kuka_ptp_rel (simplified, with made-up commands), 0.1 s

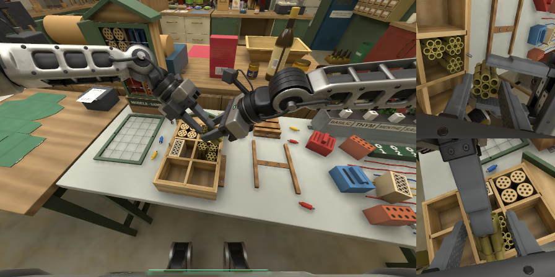R joints 101 45 -105 125 -97 35 13, 395 -5 166, 23 67 -71, 95 -33 0, 52. L joints 99 38 -103 101 -45 54 27, 400 10 174, -23 -67 -71, -23 -67 71, 35. Torso joints 394. Base. Head 0 49. Camera 118 0 444, 66 0 -75, 0 -100 0

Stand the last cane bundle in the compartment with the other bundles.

R: PTP_REL {A1 0.67, A2 1.39, A3 0.41, A4 0.76, A5 1.65, A6 0.60, A7 -1.30}
L: GRIP(29.0)
